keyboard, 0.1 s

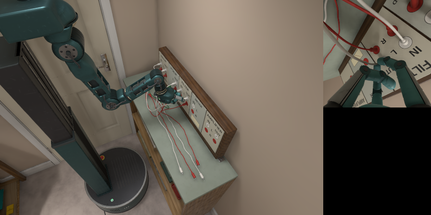R 95 835 744, 74 64 22, 53 -75 39, 16, tips 0 30 105, 8 5 151, -8 5 151. Base. Camera 1864, -2 77 64, 100 2 0

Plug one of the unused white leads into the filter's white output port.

> a2 f1 s1 x2
